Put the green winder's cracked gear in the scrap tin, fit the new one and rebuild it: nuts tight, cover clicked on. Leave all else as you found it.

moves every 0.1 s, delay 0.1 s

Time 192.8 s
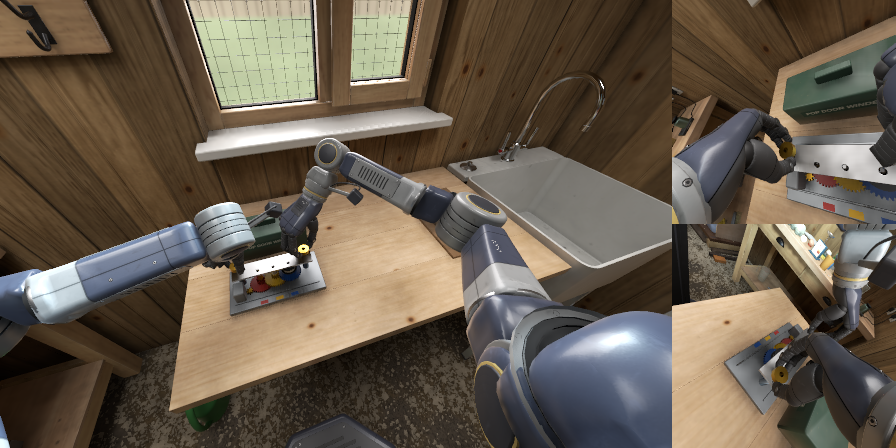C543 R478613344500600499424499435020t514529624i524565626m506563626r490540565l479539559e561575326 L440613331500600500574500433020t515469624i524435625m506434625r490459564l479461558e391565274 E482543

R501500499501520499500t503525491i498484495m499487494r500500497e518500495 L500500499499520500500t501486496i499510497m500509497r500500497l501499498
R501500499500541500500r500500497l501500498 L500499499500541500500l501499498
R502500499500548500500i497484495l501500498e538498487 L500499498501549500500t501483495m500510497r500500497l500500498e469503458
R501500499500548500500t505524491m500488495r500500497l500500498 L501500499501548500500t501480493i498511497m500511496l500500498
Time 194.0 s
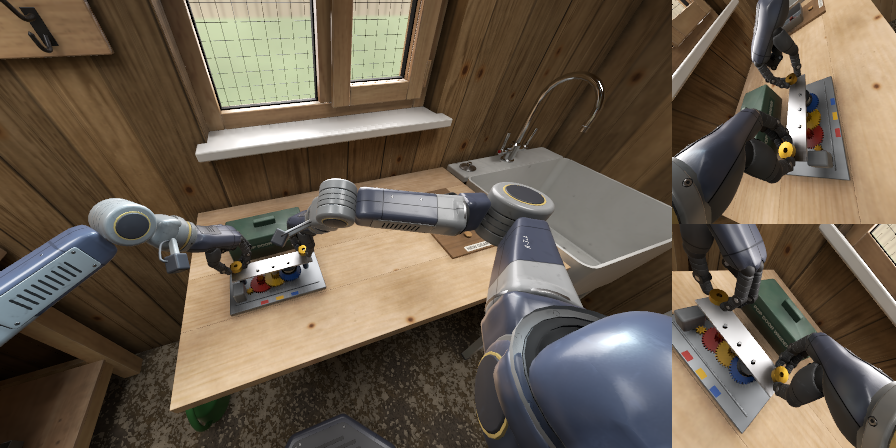C543 R478614345500600500443500582017t513530624i524563626m505561625r490541557l478541552e574567323 L439614331500600499423499436018t515469624i524436625m506435625r490458557l478458551e376571251 E482543

R500500500500548500500r500501499l500501499e453497513 L501499498500549500500e519502535
R500500500500547500500t505521493i498488496m500492496 L502499498499549500500t502482494i498509497m500510496
R500499500500519500500t502508498i499496499m500497499 L502499498500520500500t501493498i499503499m500504499
R500499500500485500500t501500500i500501500m500501500r500499501l500499501e515496498 L502499498500484500500t501500500i500499500m500499500r500501500
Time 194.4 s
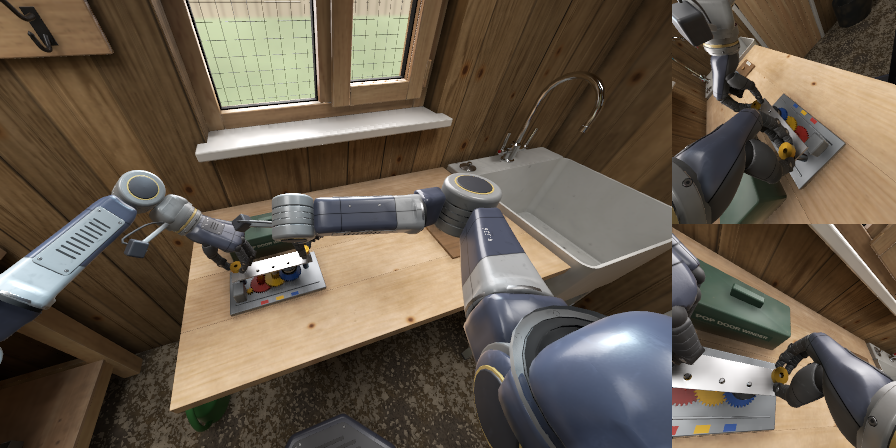C543 R478614344500600500505500600018t513529624i524562626m505560625r490542556l478542551e556566328 L439614331500600500400500497019t514470624i524437624m506436625r490457556l478458551e384574263 E482543

R500499499500464500500t501499500i500503500m500503500 L501498498500462501500t500501500i500497500m500497500e483498473
R500498499500453500500t500499500i500504500m500504500 L501498498500453501500t501502500i500496500m500496500
R501499499500453500500t499497500i500504500m500504500 L501498499500453500500t501503500i500495500m500496500e485486473
R501500499500458500500t500494500i500507500m500509500r500500503l501500502e530502488 L501499499500457500500t501506500i500495500m500496500r500501504l500501501
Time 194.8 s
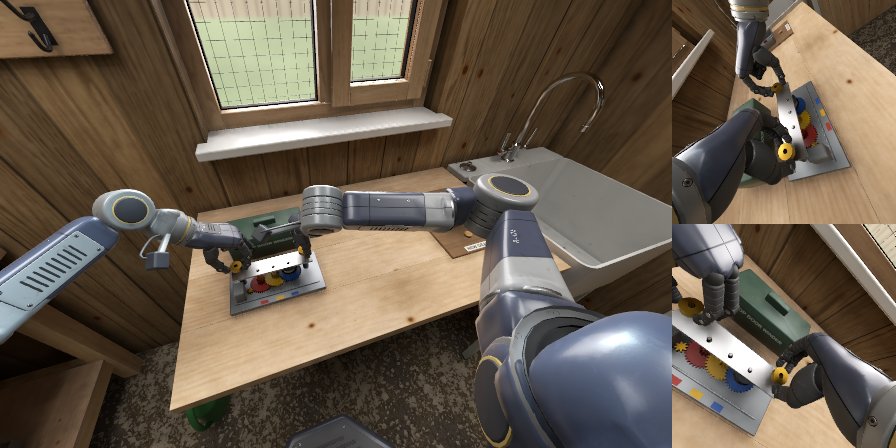C543 R478613345500600500459500591023t514526625i524565626m505563625r490541557l478541552e568564326 L439613331500600500413499451024t513473624i524434625m506433625r490458556l478458551e378573254 E482543

R500499500499460501500t501495500m501509500r500499504l500500503 L500499500500459500500t501505500m500497500l501502505
R500499500499461501500t501497500m501506500l500499503e515506492 L500500499501460500500i500497501r500501507l500502504e498489499
R501499500500462501500t501500500m501501500r500499506l501497504 L500500499500461500500l501502504
R501499500500462501500l501498503 L501499499500460500500r500500504l501502503
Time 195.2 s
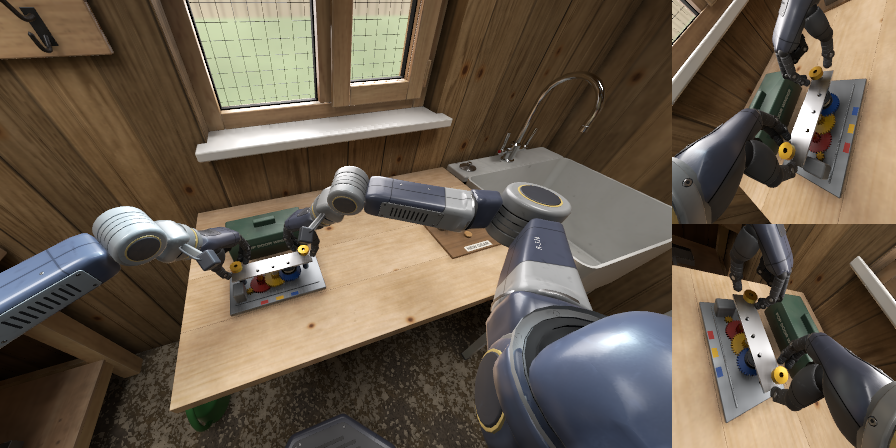C543 R478613345501600500410501543036t514521624i524572626m506573625r490540561l478540555e578566322 L439613331500600500466500406034t515478624i524429625m506429625r490460562l478460555e375565249 E482543

R500500499500460500500r500501503l501500504 L500499500500458500500i499500500r500500502e511488525
R500500499500458500500r500500502l500500502 L500499500500457500500r500500502l500500502
R500499499500455500500r500500501 L500500500500454500500
R500500499500453500500t500503500i500496500m500498500l500500501e465503512 L501500499500452500500t500499500i500503500m500502500l500499502e529498542
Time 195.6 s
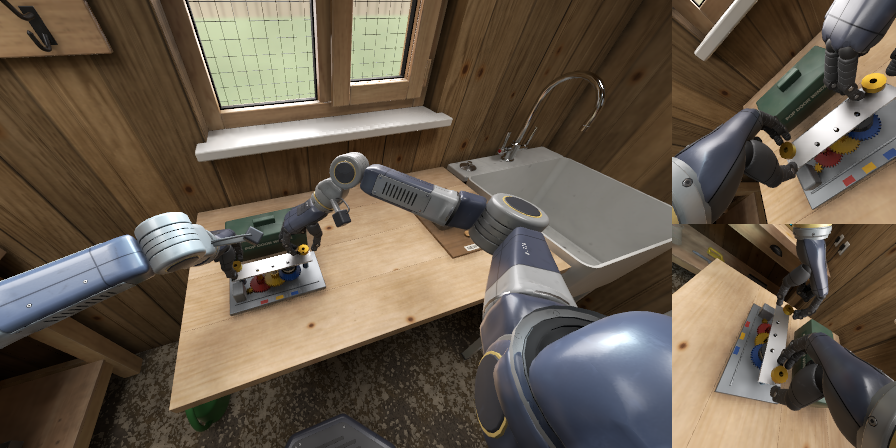C543 R478613345501600499402501482035t515522624i524572626m506572625r490540566l479539559e575572323 L439613331500600500530500405035t515478624i524428625m506428625r490460565l479462558e380561259 E482543

R500501499500461501500t500511500i500488500m500490500 L501500499500461500500t500490500i500511500m500511500
R500501499501474501500t500512500i500488500m500489500 L500501499500473501500t500489500i500512500m500512500
R501501498501487500500t501505499i500497499m500498500 L500501498499486501500t500490501i500506500m500505500
Rt502511496i499495497m500498498r500501498l500501498 L501500497499496500500t501500500i500502499
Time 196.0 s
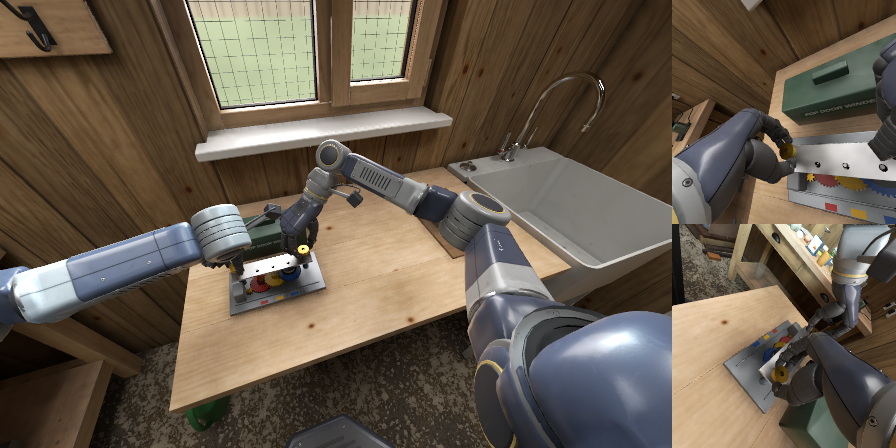C543 R478614345499600500423499436021t514528625i524565627m506564626r490540566l478539560e562574326 L439613331500600501573501432021t515472624i524436626m506435626r490460566l479461560e390561273 E482543

R501500499500499499500t502519493i498491496m500495496r500500497l501500497 Lt502490497i499506498m500506497r500500498l500500498
Rt502518494m499493497l501501497 Lt502481493i498512496m499512495r500500497
Rt502515496r500500497l501501497 L500500498500500500500t502478492i497514496m499514494l501500497
Rr500500497 Lt502476491i497515495m499515494r500500497l501499497
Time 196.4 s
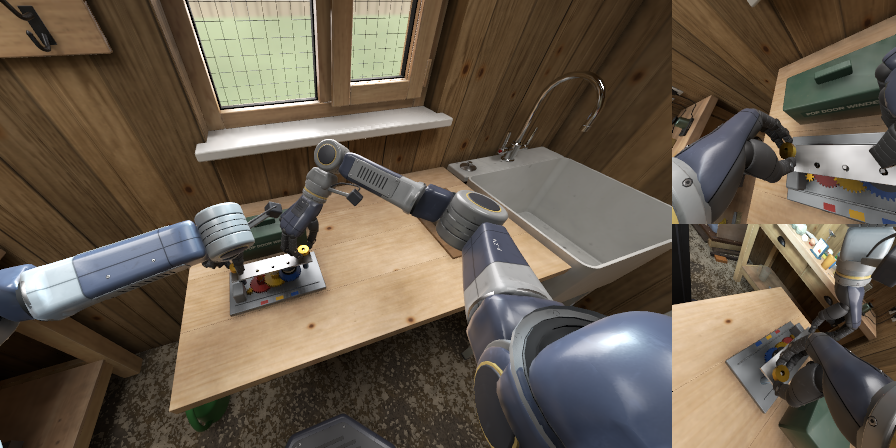C543 R478614345500600499424500435019t514531623i524565625m506565624r490540563l479540557e561574326 L439613331500600500574500433019t515470624i524436626m506435626r490460564l479461558e391562274 E482543

Rl500500498 Lr500500497
Rr500500497l500500498 Ll500500498
Lr500500497l500500498
R500498498r500501497l500501498
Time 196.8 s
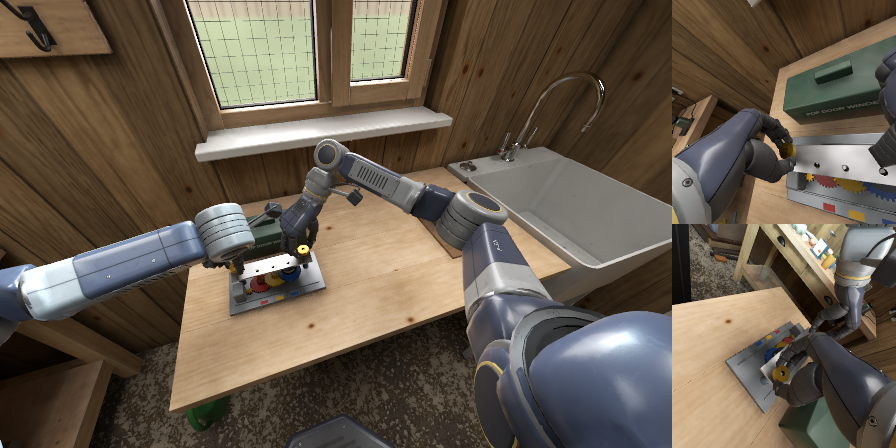C543 R478614345500600500424500435019t514531624i524565625m505565624r490540560l479540554e561574326 L439613331500600501574500433018t515470624i524437626m506436625r490460561l479460555e391562274 E482543

Lr500499497l500499498
hold
Rr499501498l500501498
Lr499499499l500499498
R500498498500509500500 L500500498499508500500
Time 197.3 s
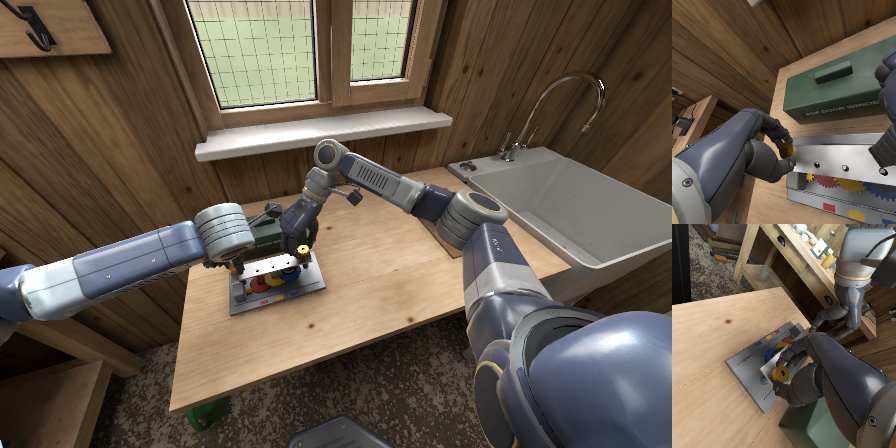C543 R478614344500600500424500435019t514531624i524565625m505564624r490541557l478542552e561574326 L439613331500600500574500433018t515470624i524437626m506436625r490459557l479459552e391562274 E482543

R500499498501530500500r500502499e526500493 L500500498499529500500e480496477
R500499498501545500500 L501500498500545499500i498515495r500499499
R500498498500547501500e535493488 L501500497500548499500e471502460
R500499499500546501500t503518494i498489497m500493498 L501500498500546500500e476501462
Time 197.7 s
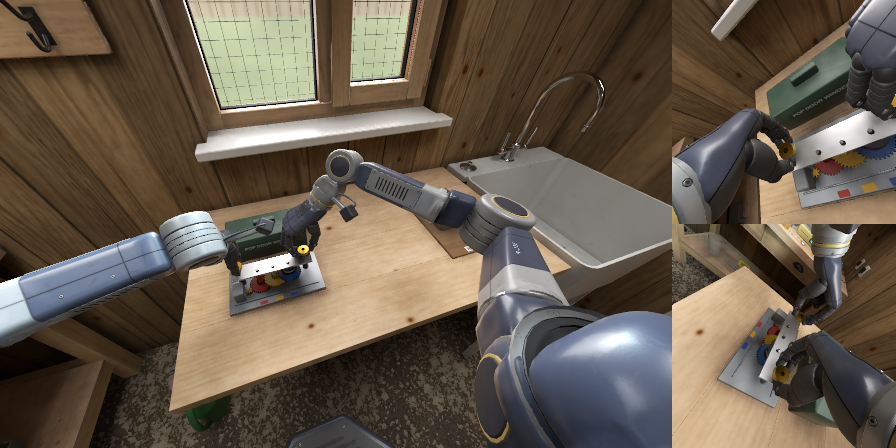C543 R478614345501600500402501478019t514530624i524565625m505564624r490543556l478542551e571574324 L439614331500600499536499407018t516470624i524437626m506436625r490458556l478459551e384561265 E482543

R500499499500543500500t503517494i499490497m501494498e511489496 L501500498500543500500e483497469
R500498499500541501500t503516495i499491498m501495498 L501500497500541499500
R500498499500540501500t503519493i499489497m500493497 L501500498500540499500
R499499499500539500500t503522493i498488497m499492497 L501500498500539499500e497513492
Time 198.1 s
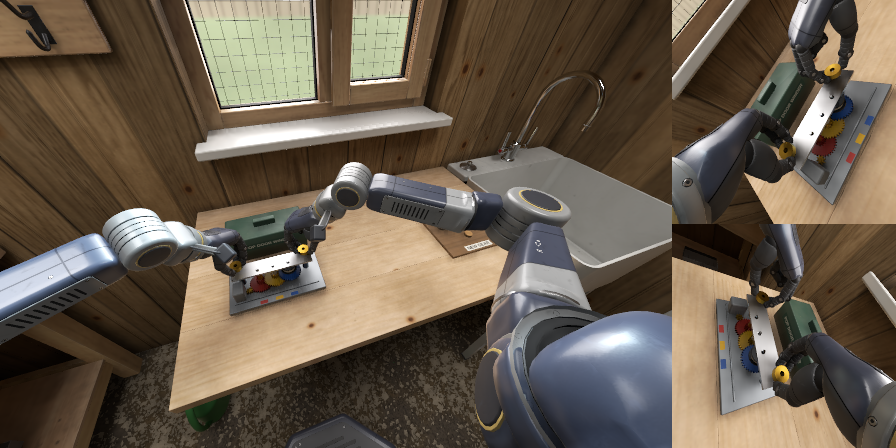C543 R478614344500600500409500542019t514530624i524565625m507564624r490543556l478542551e579568321 L439613331499600499472499404018t515469624i525437626m505436625r490458556l478459551e376560251 E482543

R499499499500539500500t504523492i497487496m499491497 L501500498500538499500
R499499500500540500500 L501500498500540499500
R500499500500544500500i498488496e465493514 L501500498500543499500
R500499500500547500500 L501500498500546500500
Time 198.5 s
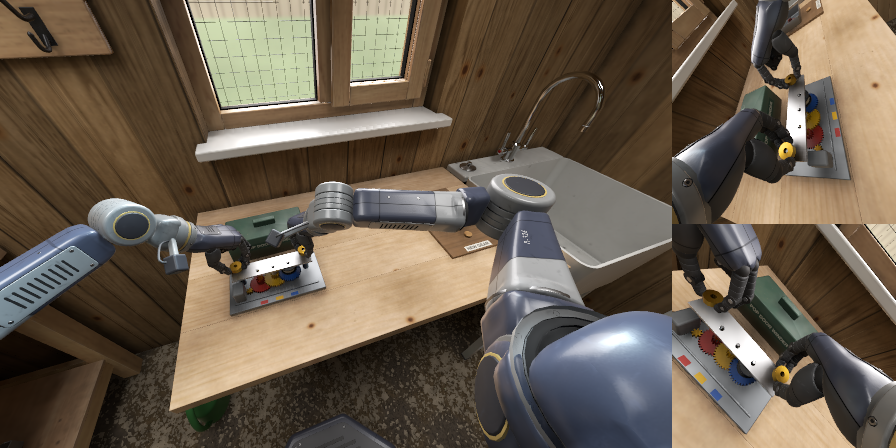C543 R478614344500600500449500586018t514530624i523564625m506563624r490543556l478542551e573563324 L439614331499600500422500437018t515470624i525438625m505436625r490458556l478459551e376568251 E482543

R500499501500550500500 L501500497499550500500
R500499501500545499500t503517495i498492498m500495498e453499509 L501500498499544499500t501483495i497510497m500510496
R500498500500513499500t501505499i499498500m500499500 L501499498500512499500t501495499i499502499m500503499
R500498500500480499500t501500500i500502500m500501500 L501499498500479500500t501500500i500498500m500499500
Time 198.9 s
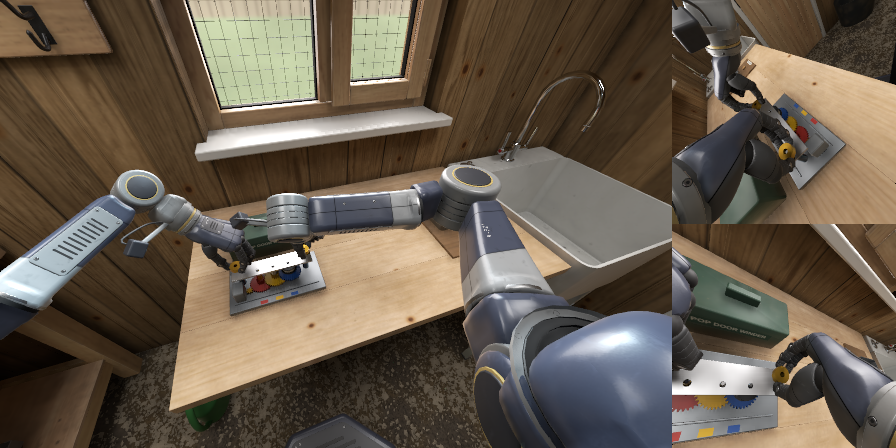C543 R478614344500600500509500600019t513529624i524563625m506563625r490543556l478542551e554562329 L439614331500600500400500495018t514471624i524438625m505436625r490458556l478459551e384573263 E482543

R501498500500460500500t501499500i500503500m500503500e540500492 L501499498500460501500t501501500i501497500m500497500e483497472
R501498500500452500500t500498500i500504500m500504500 L501499498500452500500t501503500i501496500m500497500
R501498500500453500500t500497499i500505500m500505500e540500487 L500498499500453500500t501504500i500495500m500496500
R501500499500457500500t500494499i500505500m500506500r500499502l500499501e531497488 L500498500500458500500t501506500i499492500m500494499r500502503l501502503
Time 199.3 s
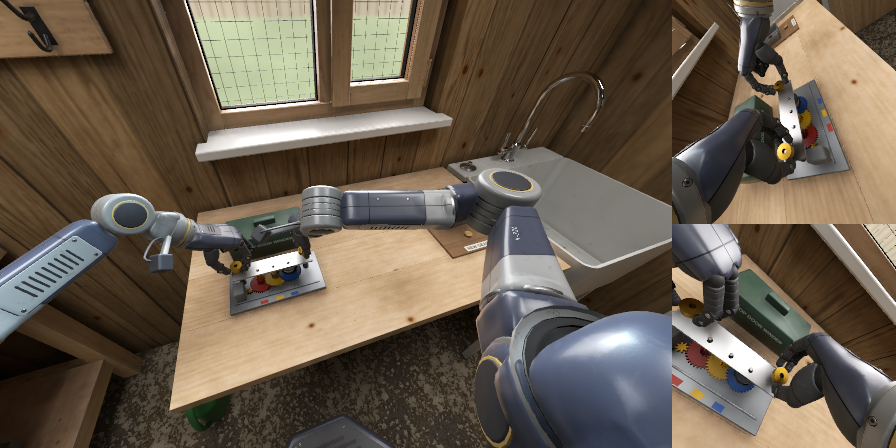C543 R478613345500600500451500587025t514526624i523567626m505566625r490543556l478542551e568562326 L439613331500600500421499439025t514473624i525434625m505432626r490458556l478459551e377571253 E482543

R501500500500460500500t501496500r500498506l501498505 L500499500500460499500t501504500i499494500m501495499r500502506l500502505
R501500500499461500500i500502500m501503501r500498504l500498504 L501499499500461499500m501498500r500501505l500501504e501487503
R501500500499461501500r500498507l501498506 L501499499500462500500r500500503l500500502
R501499500500461501500 L501499500500461500500r500500502l501500502
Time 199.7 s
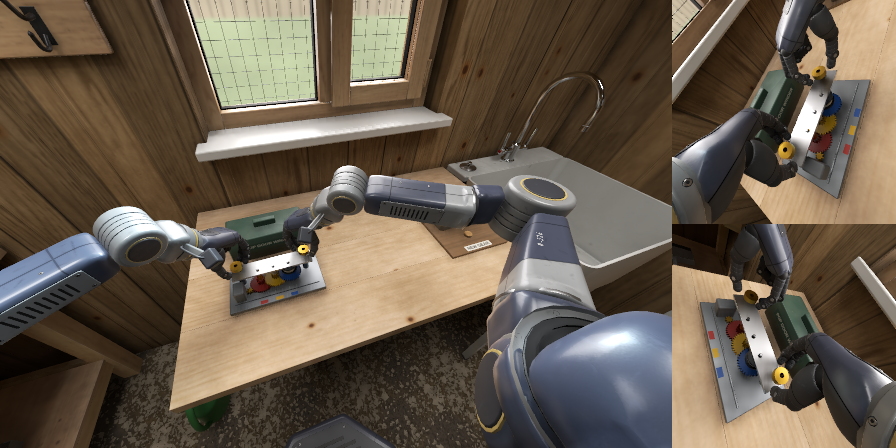C543 R478613345501600500410501543035t515522624i523571626m506572625r490541560l478540555e578563322 L439613331500600499470499405035t515478624i524428625m506427625r490459561l478460555e375563250 E482543

R501499500500460501500r500499505l501499504 L500499500500459500500r500500502
R500500499500458500500r500500502 L500500500500458500500r500500502l500500502
R500500499500454500500l500500501 L500500500500455500500r500500502l500500502e523495538
R500500499500453500500t500504500i500496500m500496500 L500500499500453501500t500497500i499504500m500504500r500500503l500500503
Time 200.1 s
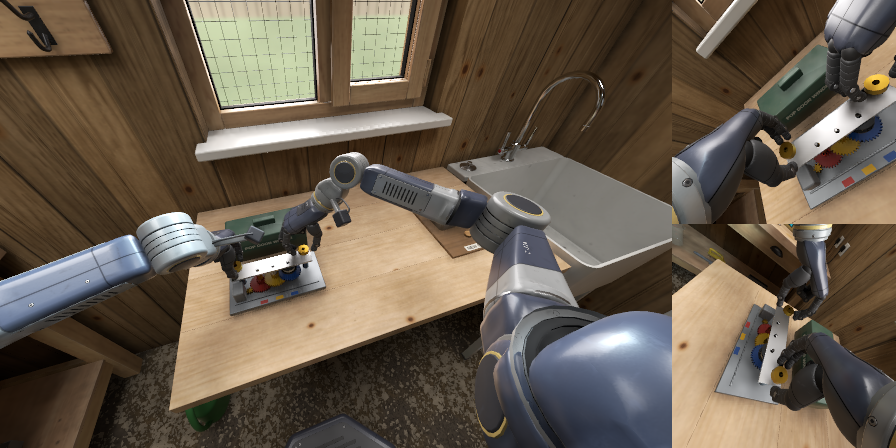C543 R478613345500600500402500481035t515522624i524572626m506572626r490540566l479539559e575572323 L439613331501600500532499405035t515478624i524428625m506428626r490459564l478461557e380561260 E482543

R500500499501462500500t500512500i500488500m500487500 L500501499500462501500t500489500i499512500m500512500e526500533
R500501498501475500500t500507500i500493500m500493500 L500501499500475500500t500489500i500512500m500512500
R500499498500487500500t500507498i500496499m500496498 L500500498500487500500t500498500i500502500m500502499
Rt501515495i499494497m499495496r500500498l500501498 Lt501490497i499503498m499504497r500500498l501500498
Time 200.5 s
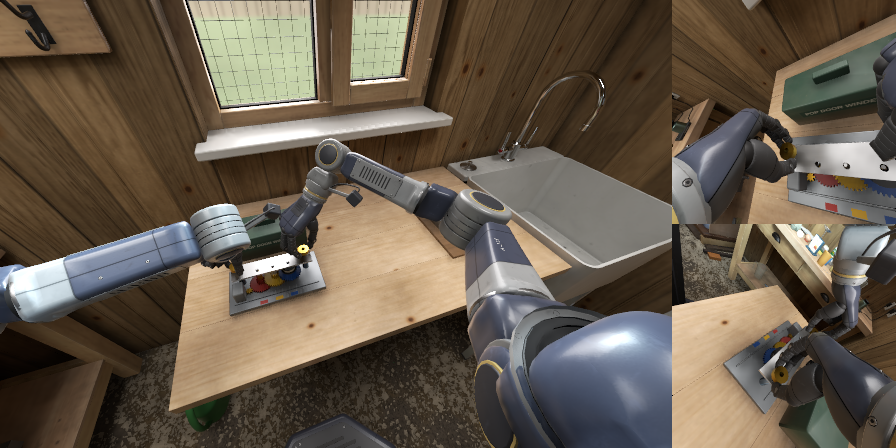C543 R478613344500600500423500436022t515527625i524565626m507564626r490540566l479539559e562573326 L439613331500600501573500432021t515472625i524436626m507436627r490459566l478461560e390560272 E482543

Rt502524491i498489496m499490495r500500497l501500497 L501500498t503480493i498508497m499509495r500500497
Rt502524491l501501497 Lt503476491i498512496m499512495l501500497
R500498499501503500500t503524492i498488497r500500497l501501497 L500499499499502500500t503478492r500500497l501500497
R500499499501521500500t503517495i499491498m500493498r500500497 L500499499500521500500t503477492i498514496m500513495r500500497e487496485
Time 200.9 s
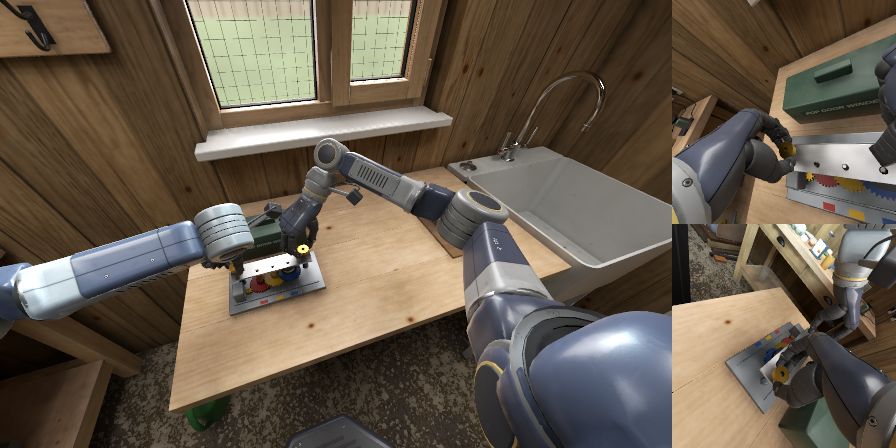C543 R478613344500600500424500436019t514530623i523564625m506564624r490540563l479539556e561573327 L439614331500600500574500433019t515469624i524435625m506436625r490460564l479461557e391560273 E482543

R500499499500541500500t502515496i499491498m500494498l500500498 L500499499500541500500t502478492r500500497l500500498
R500499498500548500500r500500497l500500498e536496488 L500499498500548500500t502477492i498513496r500500497l500500498e470501459
R500499499500546500500t502516495l500500498 L500499498500547499500
R500499499500543500500e512494495 L501499498500544499500r500499497l500499498e481498466
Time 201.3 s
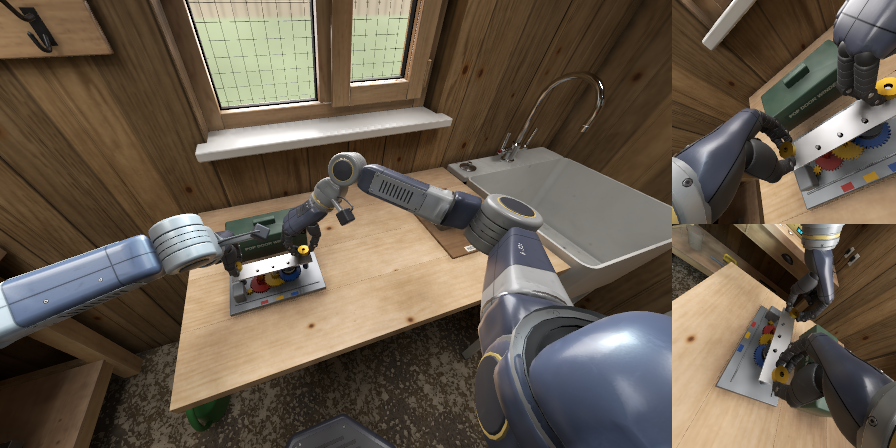C543 R478614345501600500401501489020t514529624i524564625m506564625r490540559l479540554e573573323 L439614331500600499524499403019t516469624i524435625m506436625r490460560l479461554e382560262 E482543

R500499499500541501500i499492497r500501498l500501498e512485496 L501500498500541499500
R500499499500539501500t503520494i498491497m500493498 L501499498500539499500
R500499499500538500500t503522493 L501499498500538499500r499499498l500499498
R499499499500539500500t503520493r499501499l500501499 L502499498500538499500
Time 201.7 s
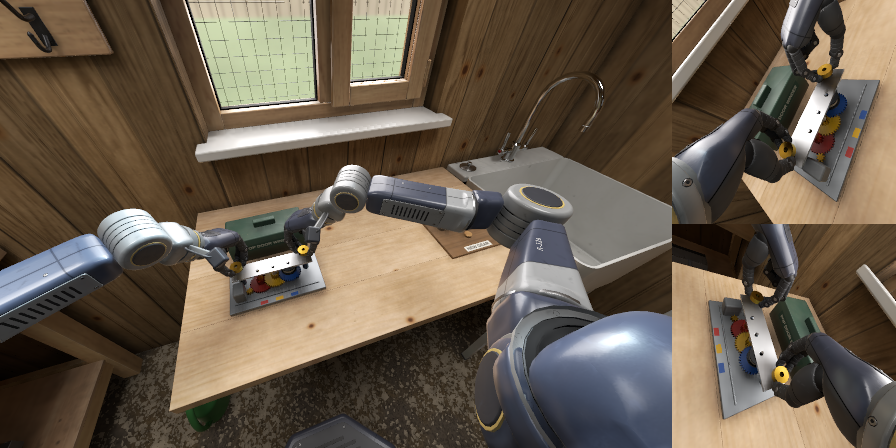C543 R478614344500600500412500548019t515529624i524564625m506563625r490541557l478541552e579566321 L439614331500600499463499407019t515469624i524435625m506436625r490459558l479460553e375561250 E482543

R499499499500539500500t503523492i499489497m500492497 L502499498500539499500
R499499500500543500500t503524491i499489496m500492496r500501499 L502499498500542500500r500499499l500499499e510534515
R499499500500547500500r500502499 L501499498500547500500
R499499500500550499500 L501500497499551499500
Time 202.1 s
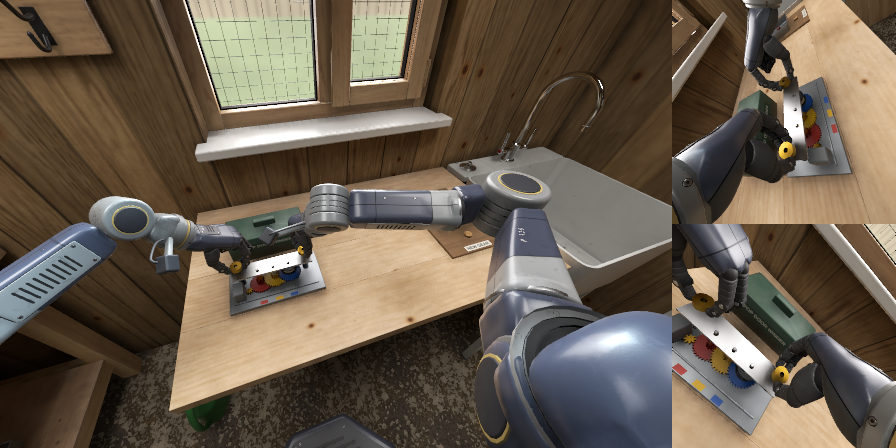C543 R478614344499600499458500591019t513529624i524563625m506563625r490542556l478542551e571562325 L439614331499600500416500446019t515470624i524436625m506436625r490458556l478458551e377571252 E482543

R500499500500552499500t505522492i498491497m500493497e444501511 L502500497499551500500t502479492i498511496m500511495r500499500
R500498500501527499500t502510497i499496499m500497499r500499500 L502499497500527500500t501490497i499505498m500505498
R500498500501491499500t501500500i500501500m500501500 L501498497499491500500t501500500i500499500m500499500r500501500
R500498500500466500500t501499500i501502500m500502500e533499494 L501498497499465501500t501501500i500498500m500498500r500501500
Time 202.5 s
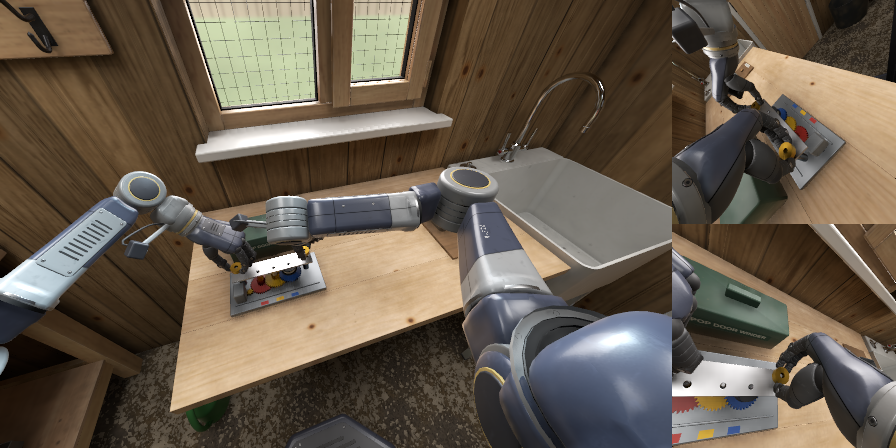C543 R478614344500600500505500600020t512528624i523563625m506563624r490542556l478542551e554563329 L439614331500600500400500493020t514471624i523436625m506436625r490457556l478458551e384575263 E482543

R501498499499454500500t500498500i501504500m500503500 L501498497500453501500t501502500i500497500m500497500
R502498499500452499500t500498500i500504500m500504500e544502487 L500498498500452500500t501503500i500496500m500497500e484492472
R501499499500456500500t500495500i500506500m500506500r500499503l500499501e535495488 L500499500500456499500t501506500i500493500m500495500r500500503l501502502
R501500500499459500500t501496500r500499504l501498505 L500500500501459500500i500495500r500501504l500501503
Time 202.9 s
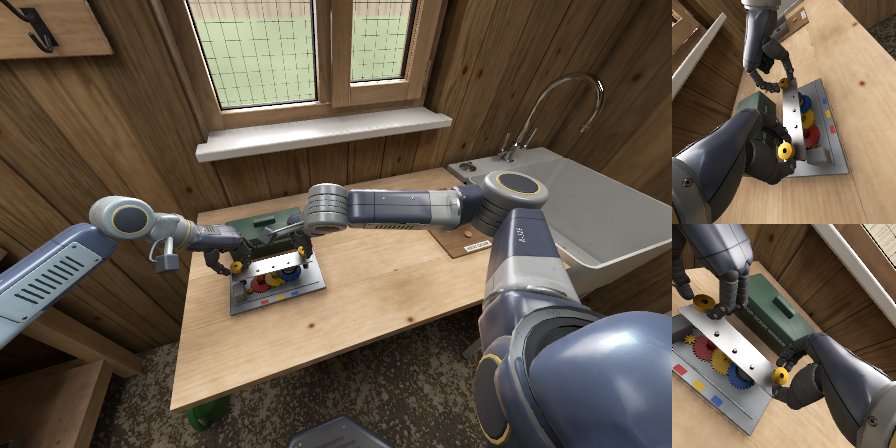C543 R478613344501600500442500582027t513525624i524567625m506567624r490542556l478542551e570562325 L439614331500600499426499433027t515473624i524432625m506431626r490458556l478458551e377573252 E482543

R501500501499460500500i500503501m500504501r500499508l500499504 L501499499500460500500t500504500r500502508l501502506e498491498
R501499500500461501500i500502501l500499503 L501499499500461500500r500501506l500501503
R501499500500462501500t501500500l501498503 L501499499500461500500l501502503
R501500499500460500500r500500502l501498503 L501499499500459500500r500500502l501501503
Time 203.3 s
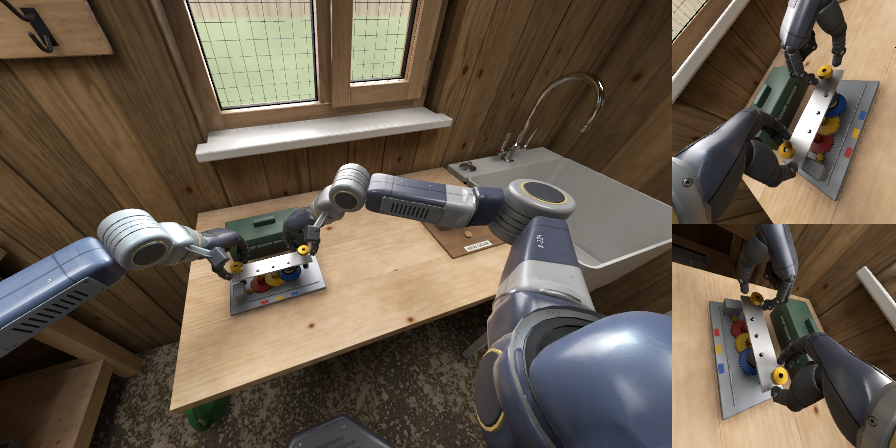C543 R478613345501600500409500541035t514522624i524571625m506572625r490540563l478540555e579564321 L439614331500600499470499404035t515478624i524428625m506428626r490460563l479460556e376568250 E482543

R500499499500458500500r500500502 L500500500500458500500r500500502e515493530
R500500500500456500500l500500502 L500500500500456500500l500500502
R500501499500453500500 L500500500500453500500l500500501e527496541
R500501498500458500500t500507501i500491500m500491500l500501502 L500500499500458500500t500492500i500507500m500509499l500500501
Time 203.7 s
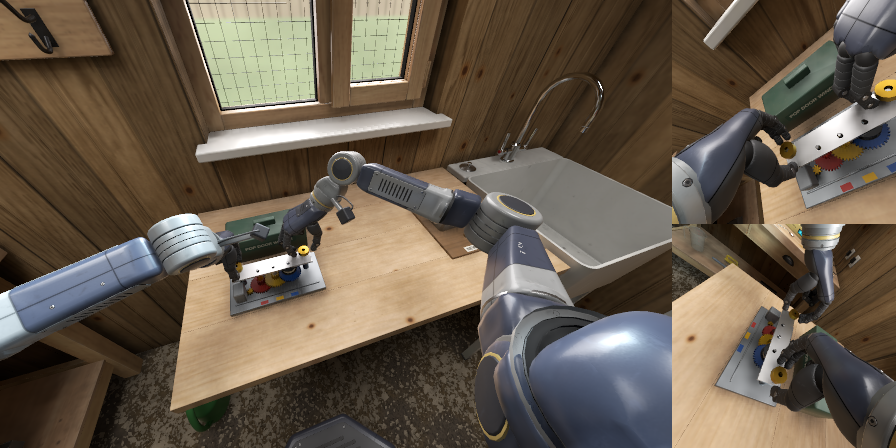C543 R478614345501600500405500470035t515522624i524572626m506572625r490540566l479538558e573572323 L439614331501600500542499409035t515478624i524428625m506428626r490460566l479461559e382566262 E482543

R500500499500470501500t500511501i500488500m500488500 L501500499500470501500t500489500i500511500m500513499
R500499499501482500500t500511501i500494500m500489500 L501500498500482501500t500489500i500511500m500511500
Rt500501500i500498500 Lt500498500i500500499m500500499
Rt501510497i499494498m500496498r500500499l500500499 Lt501489496i499503498m500504497r500500498l500499498
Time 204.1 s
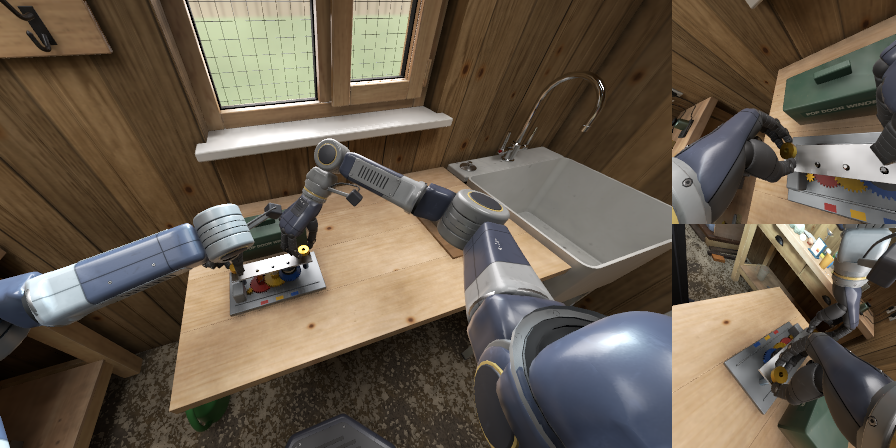C543 R478613344500600500424500435021t515528626i524565626m506563626r490540566l479539560e561573326 L439613331500600501574501433021t515472625i524435626m506436626r490460566l479461559e391566273 E482543

R501500499500500500500t502518494i498489497m499493496r500500497l501500497 Lt502480493i498507497m500509495r500500497l501500497
Rt502520493 Li498509497
Rt502520494i498488497m499490496r500500497 Lt501485496i499509498m500509497r500500497l501500497
R501499499500513500500i498487496m500490496r500500497l501500497 L500499499500512499500r500500497e492496491
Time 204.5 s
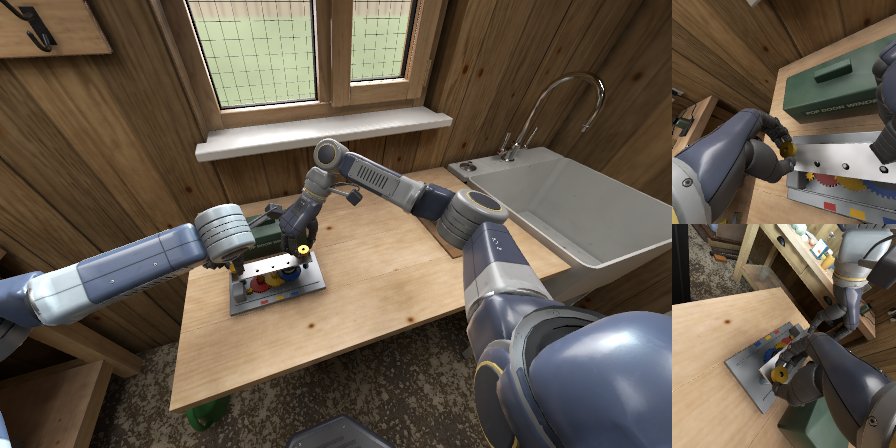C543 R478614345500600500424500435019t514529624i524564626m506563625r490540563l479539557e561573327 L439614331500600500574500433019t515469624i524434625m506435625r490460563l479461557e391566274 E482543

R501500499500534500500 L500499499500533499500l500500498
R501500499501547500500t503522493i498486496m500489496r500500497e537499488 L500500499500545500500t502482495i498509498m500509497r500500497l500500498e470500462
R501499498500548500500t504525491i497486495m500488495r500500497l500500498 L501500499500546500500t502481493m500510496l500500498
R501499499500545500500t504527490i497485495m500487495l500500498 L501500499500544500500t502479493i498511497m499511496r500499497l500499498e480505465
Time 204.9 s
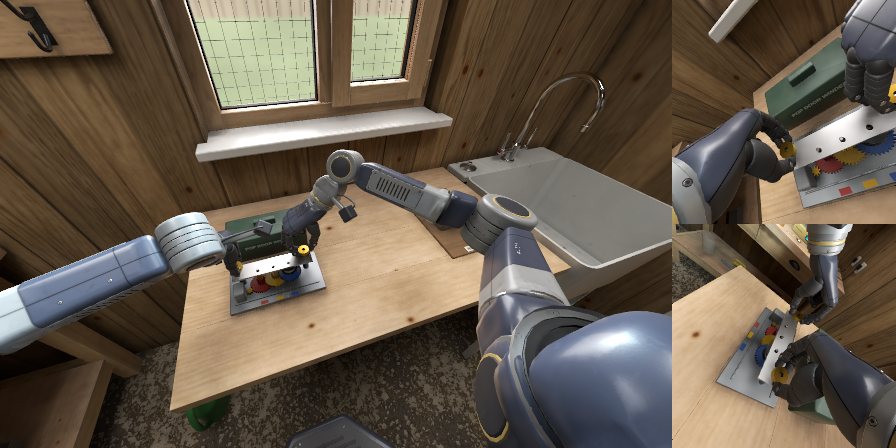C543 R478614345501600500404501473019t514529625i524563626m506562625r490540561l480539555e571574324 L439614331500600500540500408019t515470624i524435625m506436625r490460560l479461554e383565264 E482543

R500500499500543500500t505527490m499487494r500501497l500500498 L501500499500542500500t502478492i498512496m499512495e484498470
R500500498500541501500l500501498e507486498 L501500498500540499500l500499499e488497476
R500499498500540501500t505527490 L501500498500539499500r499499498l500499499
R500499498500539500500 L502499498500539500500
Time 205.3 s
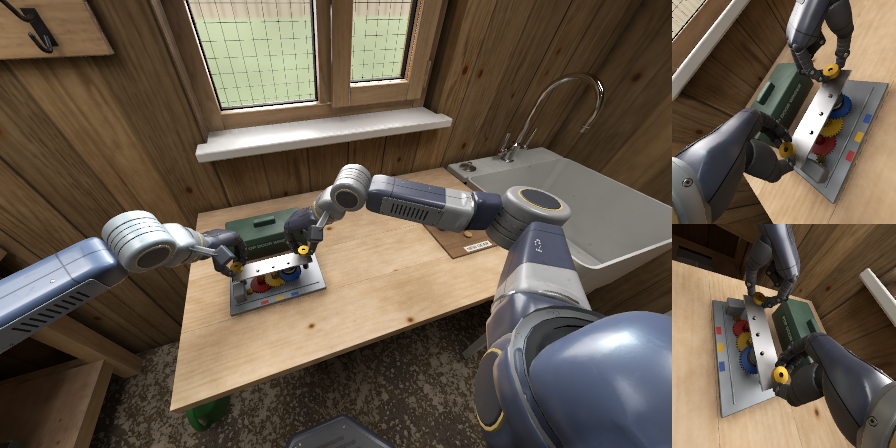C543 R478614345500600499411500545018t513529624i524563626m505561625r491541557l479540552e579567321 L439614331500600499470499405018t515469624i524435625m505436625r490459558l479460552e376565251 E482543

R500500498501539499500r499501499l500501499 L502500498500539500500
R500500499501542500500 L502500498500541499500r500498499l500499499
R499499499500545500500e462493515 L502500498500544500500
R499500499500548500500 L502500498500547500500e515509528
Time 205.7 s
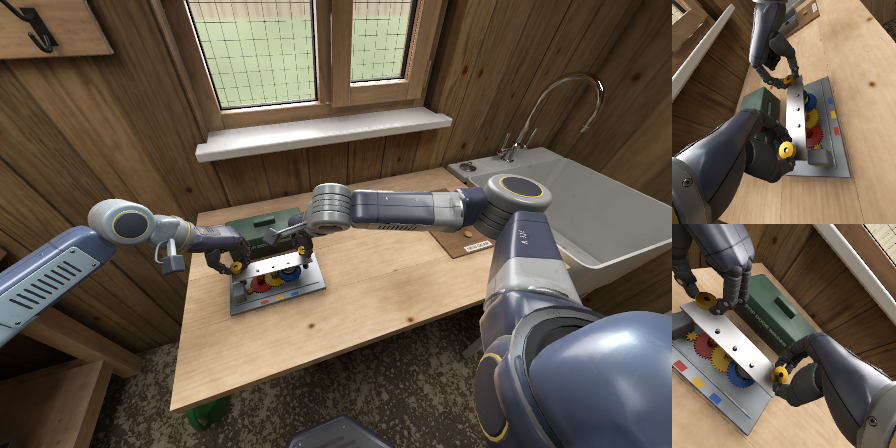C543 R478614345500600500446500584018t514529625i524562626m505561625r490542556l479541551e572564324 L439614331500600500426500433018t515469624i524435625m505436625r490458556l478459551e377572251 E482543

R499500499500551499500 L502500497499551500500
R499499499500536499500t503516496i499492498m500494498r500501500 L502499497499536500500t502488496i499506498m501506497
R499499499500501499500t501502500i500499500m500499500r500501500 L502499497499502500500t500499500i500501500m500501500e501498502
R500498499500472500500t501499500i500502500m500501500r500499500 L502499496499473501500t500501500i500498500m500499500e488498481
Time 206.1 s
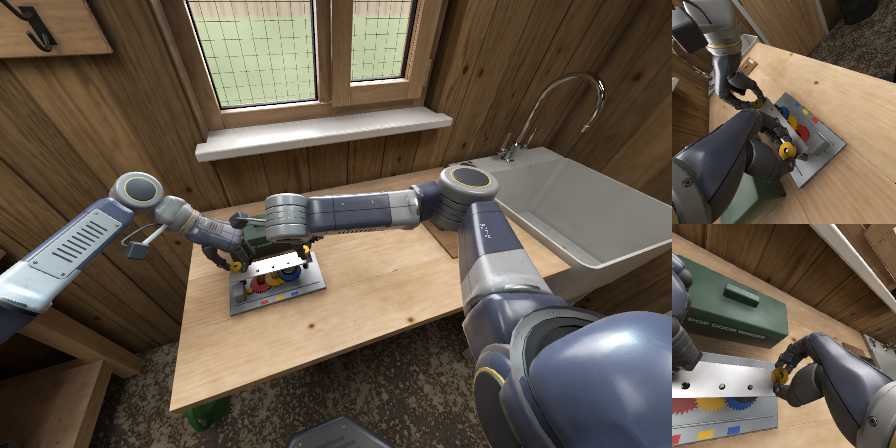C543 R478614344500600500509500600019t512528625i524562626m505561625r490542556l478541551e554562329 L439614331500600500400500490019t515470624i524436625m505436625r490457556l478458550e383574262 E482543

R500498499500456500500t501498500i500504500m500503500r500499500 L501498497499457501500t501502500i500497500m499497500e483495471
R500499499500451500500t500498500i500504500m500504500 L501498498500452500500t501503500i500495500m500496500
R500499499500455500500t500494500i500507500m500508500r500500502l500499501e539499487 L501499499500456500500t501506500i500494500m500495500r500501502l500501501e493494485
R501499499500458501500t501494499i500507499m501509499r500499504l500499505e529496489 L501499499500460500500i500496500m501496500r500502505l501503503e493480489
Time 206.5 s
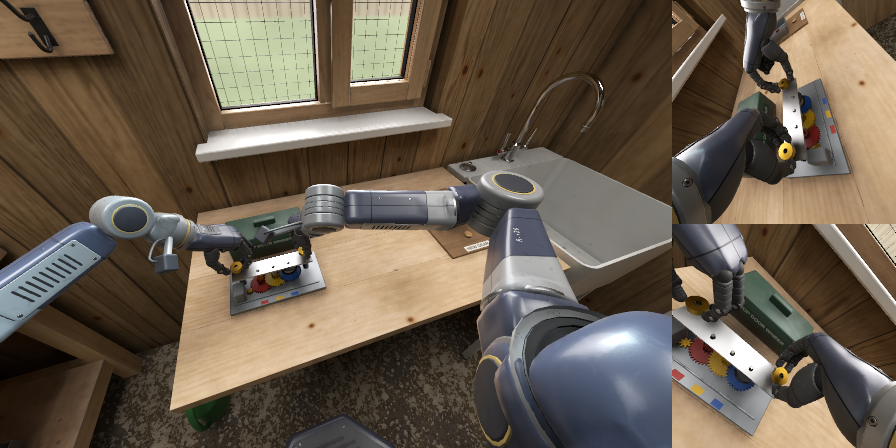C543 R478614345501600499447501585026t513525625i524566626m505565625r490541556l478541551e569563326 L439614331500600500425499433027t515473624i524432625m505432625r490457556l478458550e377571252 E482543

R501499500500460501500t501497499m501506499r500499503l500499504 L500500499500461500500m501497500r500501504l500501504e495478495
R501499500500461501500m501502500r500499506 L500500499500461500500r500502506l500501503
R500499499500461501500t501501500l501498503 L501499499500461500500r500501505l500500506
R500499500500460500500r500500504 L501499499500461500500r500501505
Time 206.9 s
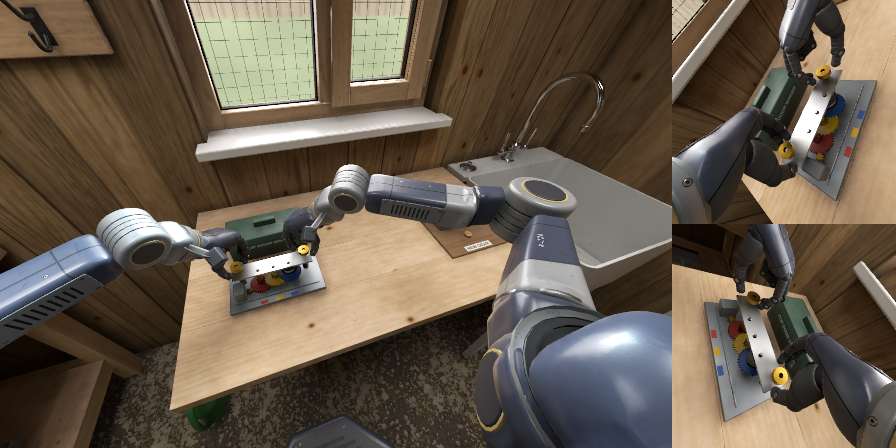C543 R478613345500600500411501545036t514521624i524572625m506572625r490540560l478540555e579563322 L439614331500600499469499405034t515478624i524429625m506429625r490459561l478460554e375564250 E482543

R500500500500459500500i500499500r500500502l501499503 L501499500500460500500r500500502
R500500499500457500500r500500502 L500499500500458500500r500500502e519495534
R501500498500454500500 L500500500500454500500l501500501
R501500498500455500500t500506500i500496500m500494500l500501502 L500501499500456500500t500495500i500504500m500505500e528499539
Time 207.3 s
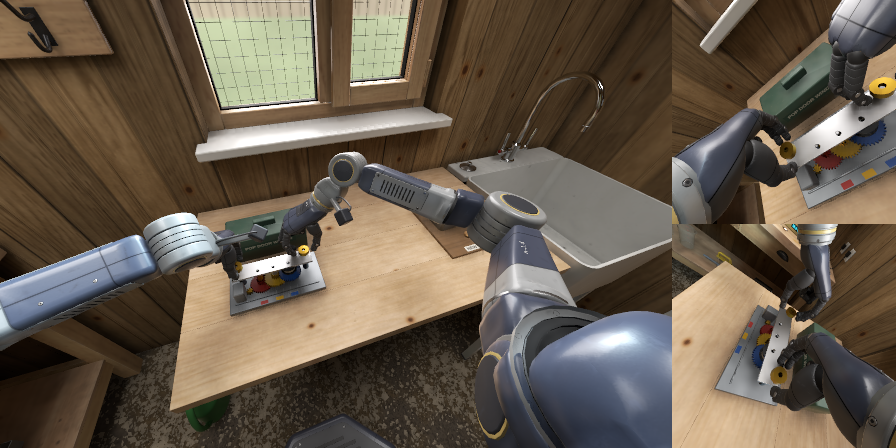C543 R478613345501600500403500476035t515522624i524572625m506572625r490540565l479538558e574572323 L439613331500600500538499407034t515478624i524429625m506428625r490460566l478461559e381561261 E482543

R500501499501465501500t500512500i500489500m500488500l500501501 L501501499500467500500t500489500i500510500m500511500
R499501499501478501500 L500500499500479501500t500489500i500510500m500511500
R500500498t500503499i499499500m500498499 L500500498500490501500t500499500i500499500m500501500
R501500499500498499500t501512496i499498498m500497497r500501498l500500498 Lt501492497i499501499m500503498r500500498l500500499
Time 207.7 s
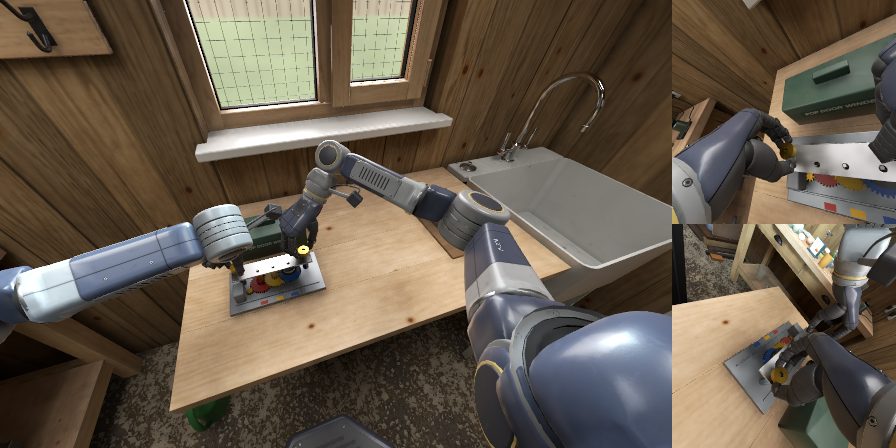C543 R478614344499600500424499435021t515527625i524564626m506563626r490540566l479539559e562573326 L439614331500600501574500432021t514472625i524436625m506435626r490460566l479461560e390562273 E482543

Rt502522492i498494497m499493496r500500497 Lt502482494i498505498m500507496r500500497l500500497
Rt502524492i499490497m499490496l501500497 Lt503476492i498511497m500511495
R500499498501507500500t502523492i498489497m499488496r500500497 L500499499500506500500t502479492r500500497l501500497
R500499498501527500500r500500497l501501498 L500499499500525499500t502478492i499512497m499513495r500500497l501499498e482498480
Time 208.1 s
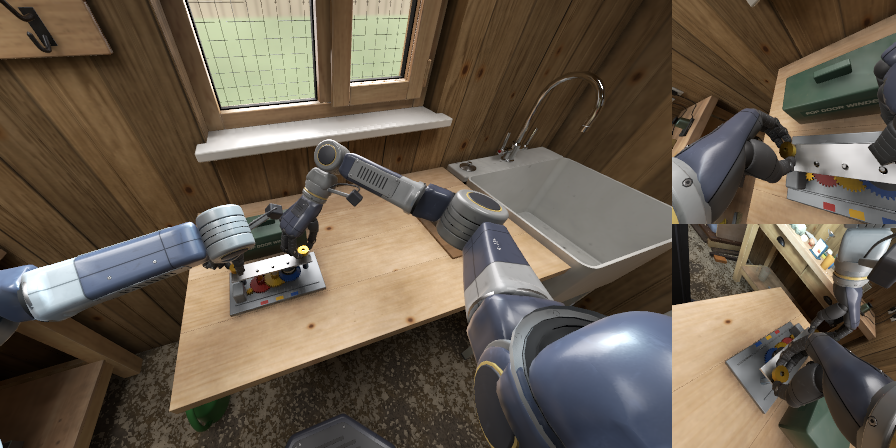C543 R478614345500600500423500436020t515530624i524565625m506564625r490540563l479539557e561573327 L439614331500600500573500432019t515469624i523435625m506435625r490460563l479461557e391562274 E482543

R500499499500545500500l500500498 L500499499500541499500l501499498
R500499499500548500500r500500497l500500498e535495488 L500499498500544500500r500500497l500500498e473500464
R499499499500546500500 L501500499500543500500l500500498
R499499499500543500500i499490497r500501497l500501498 L501500499500541500500e482501469
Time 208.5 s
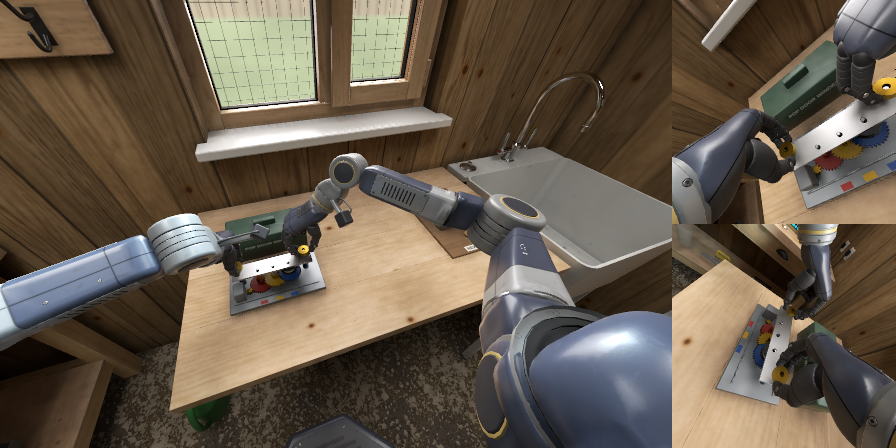C543 R478614345501600500400501494019t515530624i523564625m505563625r490540560l479539554e574573323 L439614331499600499524500403019t516469624i524435625m505435625r490460560l479460554e381561262 E482543

R499499499500541501500e510487497 L501499499500538499500r500499497l500499498e486497475
R500499499500540501500 L501499499500537499500
R499500500500540500500t502524491r499501498l500501498 L501500499500537499500
R499500500500540500500 L501499498500537499500r499499499l500499499
